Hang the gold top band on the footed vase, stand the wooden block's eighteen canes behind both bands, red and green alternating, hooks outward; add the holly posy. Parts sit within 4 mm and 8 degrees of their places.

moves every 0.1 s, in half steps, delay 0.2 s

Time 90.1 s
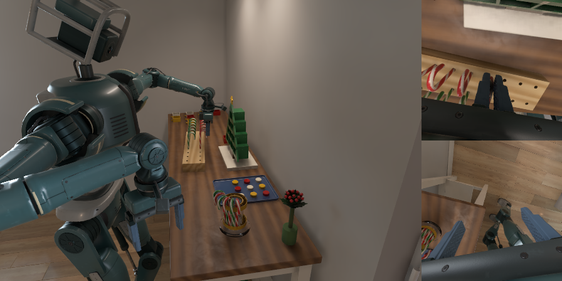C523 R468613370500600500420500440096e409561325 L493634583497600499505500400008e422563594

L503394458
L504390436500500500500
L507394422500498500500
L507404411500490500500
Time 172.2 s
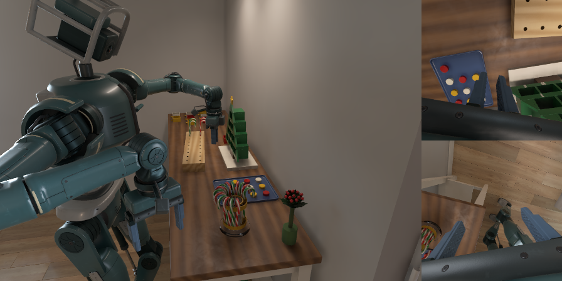C523 R468613370500600500420500440096e409561325 L500623532500600499505501600018e445567588

L470502615501390501500
L472500613501390501503
L472500613501390501500
L472502613500390500500
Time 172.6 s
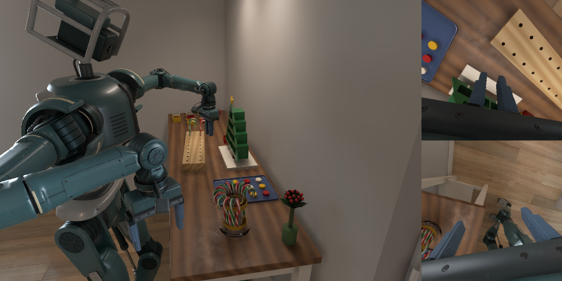C523 R468613370500600500420500440096e409561325 L495624556500600499432501574018e427563594

L470502615500390500500e442486504
L472502613500390500500e452490503
L472502613501390501500e459494501
L475500613501392501500e472496500
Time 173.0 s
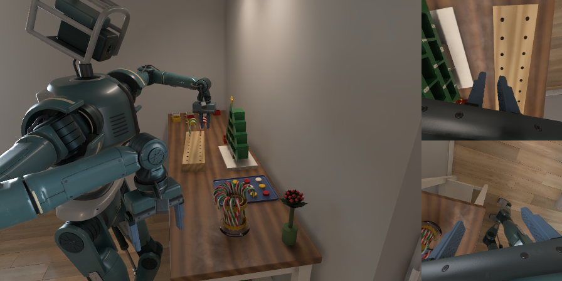C523 R468613370500600500420500440096e409561325 L489624580500600498400500503021e414560595

L487502612501392501500
L502502612501390501503
L519502612501390501500
L528504607501394501500
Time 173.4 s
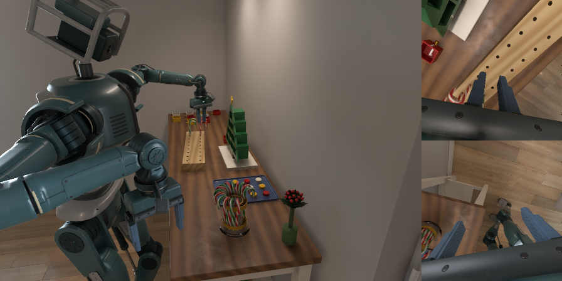C523 R468613370500600500420500440096e409561325 L485624603500600498428499431021e412559595

L530508592503410500500
L526514571503428500500
L516516541503456500500
L507516518501480499500
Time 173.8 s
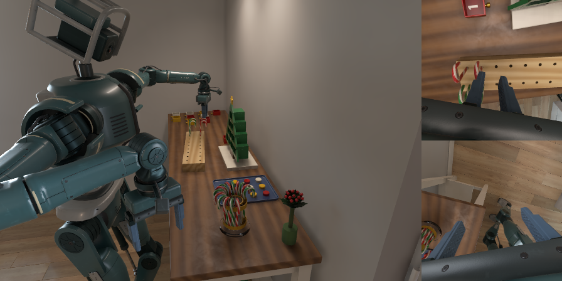C523 R468613370500600500420500440096e409561325 L491626624500600498490498401024e423562594

L503510506
hold
hold
hold
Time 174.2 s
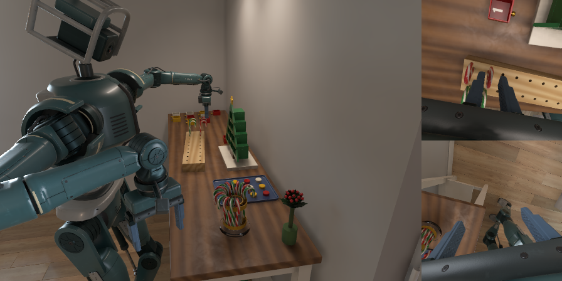C523 R468613370500600500420500440096e409561325 L492628628501600499505499400024e426563594

L500506500500500503500
L500514500
L501526499500502503500
L501534499500502503500
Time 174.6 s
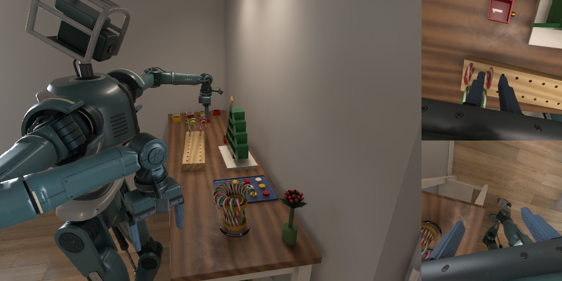C523 R468613370500600500420500440096e409561325 L492629628500600499505499400024e426564594

L499540499500500503500
L499538499500500503500
L500528500
L500518500500500500484
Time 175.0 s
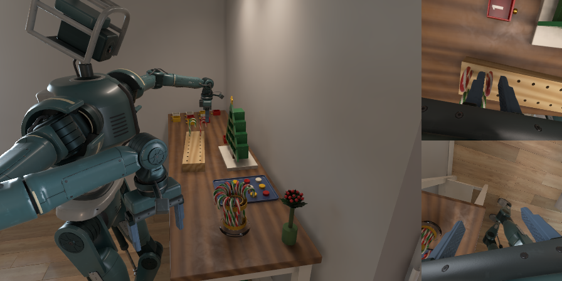C523 R468613370500600500420500440096e409561325 L492636628498600499504499400024e429565593

hold
hold
L500500500
hold
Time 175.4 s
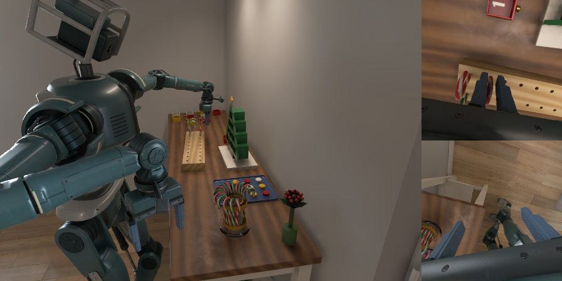C523 R468613370500600500420500440096e409561325 L492639628497600499504499400009e429566593

L500492500
L500478500500500500497
L501450499
L503426492
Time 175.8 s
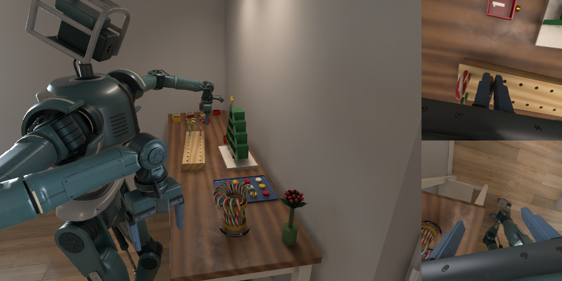C523 R468613370500600500420500440096e409561325 L492638628497600499504499400008e429565593

L503404475
L503392455
L504388436
L506392424500502500500
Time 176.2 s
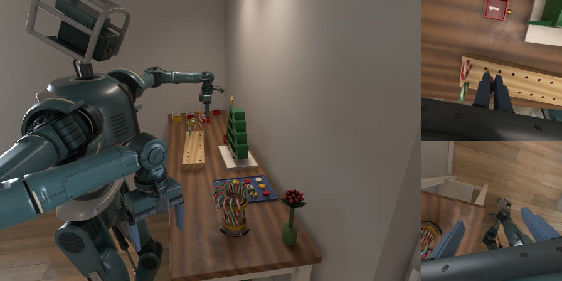C523 R468613370500600500420500440096e409561325 L492619623498600499504499400008e424562594

L508404415500512500500
L511420409499528501500
L517448407497556500500
L523474404496582501500
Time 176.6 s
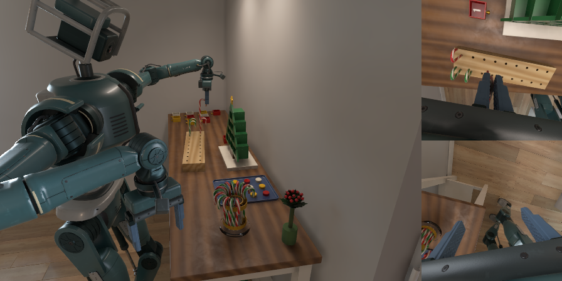C523 R468613370500600500420500440096e409561325 L493599606498600500495499400008e422560594

L525492401496600501500
L528498401496608501500
L528500401496610499500
Re501500501 L527502400494610500500e540498491
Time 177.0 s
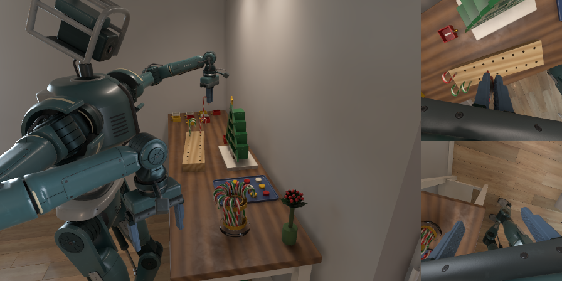C523 R468613370500600500420500440096e409561325 L498595586497600500434498425008e427561594

L527502400494610500500e545496489
L528498401496610499500e551496486
L528500401497610500500
L528500401497610500500
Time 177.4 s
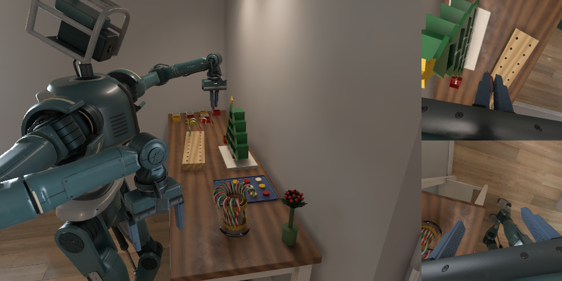C523 R468613370500600500420500440096e409561325 L503595565498600499400498495008e437561591

L528502401497612500500
L528500401496612499500
L528500401497610497500
Re500502500 L527500402497610497500e565496460
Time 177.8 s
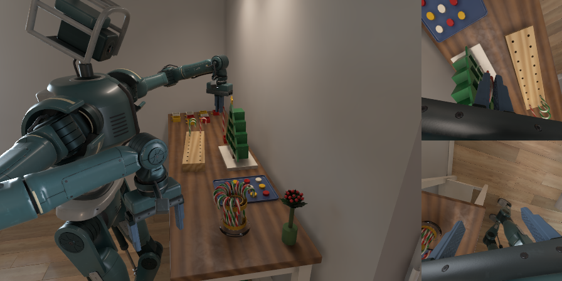C523 R468613370500600500420500440096e409561325 L509595544498600499427499568008e450561586

L527500402499610499500
L528500401499612499500
Re499500499 L527500400499612499500e564490445
L528500401499610499500e559478441
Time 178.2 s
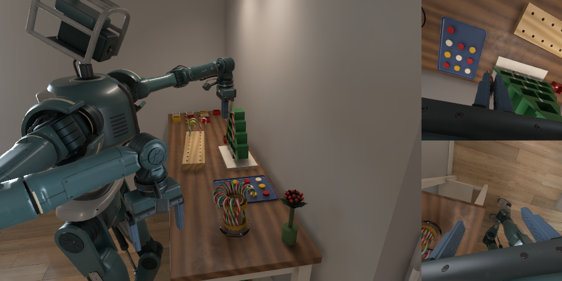C523 R468613370500600500420500440096e409561325 L514595523499600499498500600008e464561576

L527500402499610499500
L527500402499612499500
L528500401499612499500
L528500401499610499500
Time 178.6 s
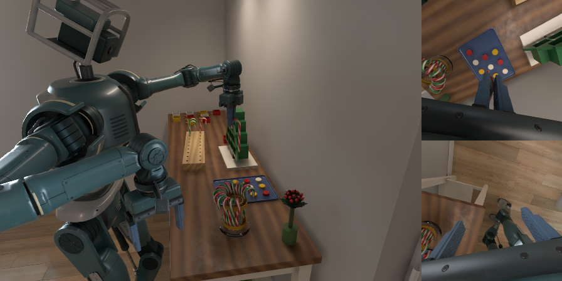C523 R468613370500600500420500440096e409562325 L520595503499600499570501571008e477558562

L527500400499610499500
L527500402499612499500
L527500402500612497500
L527500402501612499500
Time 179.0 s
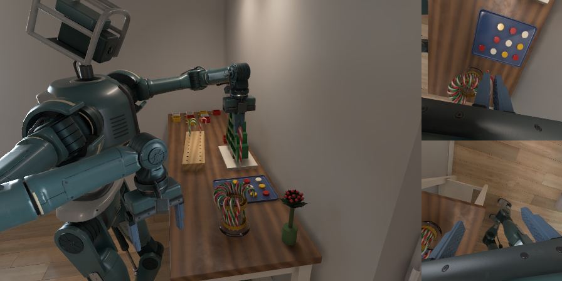C523 R468613370500600500420500440096e409562325 L525595482500600499600500500008e486558545

L527498400501612499500
L527500400500612500500
L527500402500612500500
L527502405499608499500
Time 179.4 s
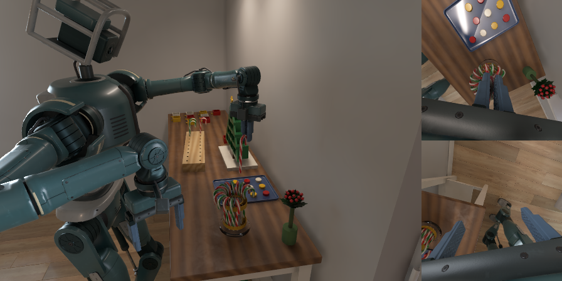C523 R468613370500600500420500440096e409562325 L530595461500600499569500428008e491556524

L524506417499594499500
L518510434500576497500
L511512460500548497500
L504512482500524500500
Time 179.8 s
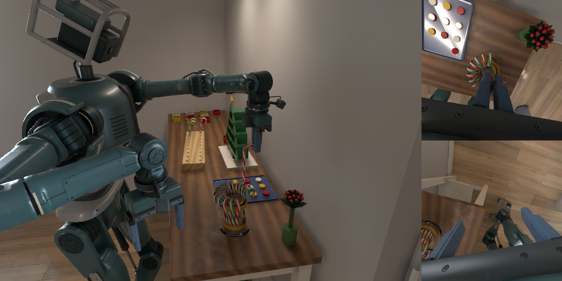C523 R468613370500600500420500440096e409562325 L535596444500600499509499400008e490555503

L501510496500508500500
hold
hold
hold
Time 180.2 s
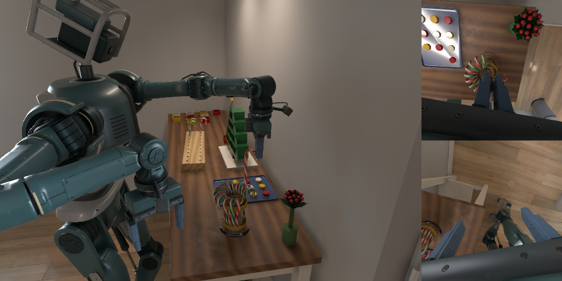C523 R468613370500600500420500440096e409562325 L535598441500600499498499400008e489555500

L500504500
L500512500
L500528500
L500542500
L500554500
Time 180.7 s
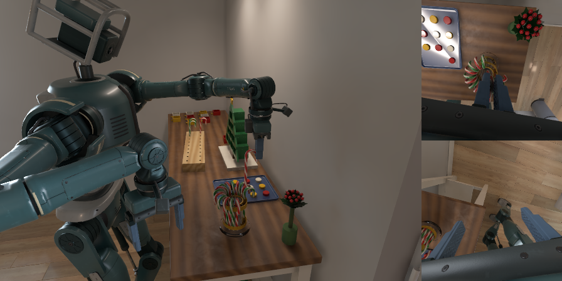C523 R468613370500600500420500440096e409562325 L535600441500600499498499400008e489557501

L500558500
L500562500
L501562501
L501568501
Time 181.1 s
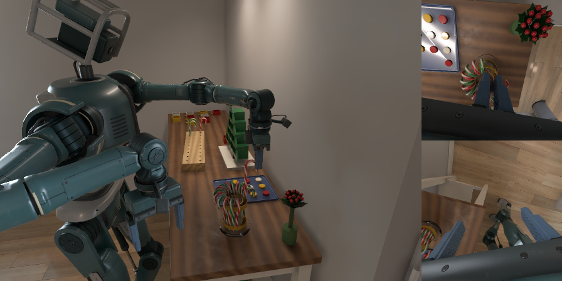C523 R468613370500600500420500440096e409562325 L535611441500600499499499400008e490563502

L501574501
L501572501
L501566501
L500552500
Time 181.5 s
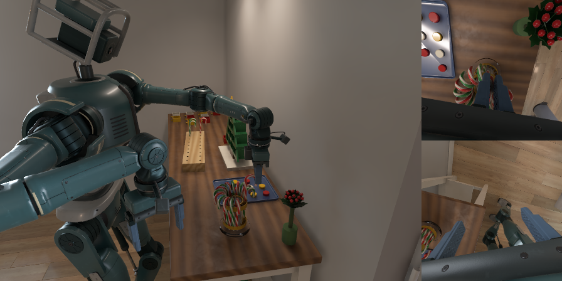C523 R468613370500600500420500440096e409562325 L536626442500600499499499400008e489570502

L500538500
L501522501
L500514500500500500504
hold
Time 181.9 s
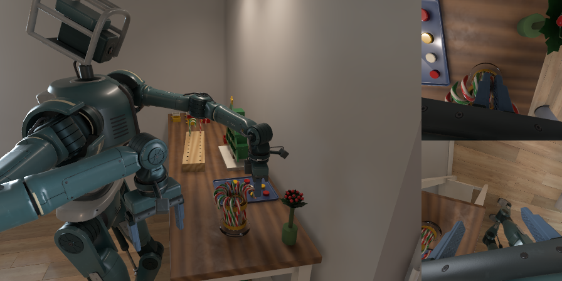C523 R468613370500600500420500440096e409562325 L536635442500600499499499400008e489574501

hold
hold
hold
L500492500
L499480501
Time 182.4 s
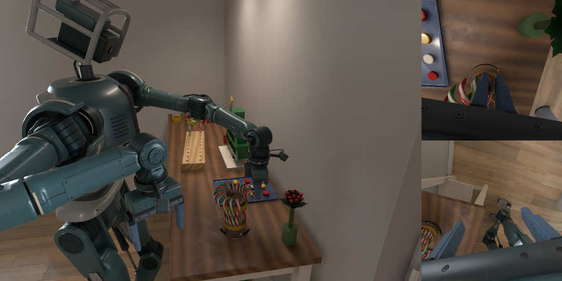C523 R468613370500600500420500440096e409562325 L536637442500600499499499400012e489575501

L500458503500498500500
L497442508500492500500
L490440527500474500500
L480452551500452500500
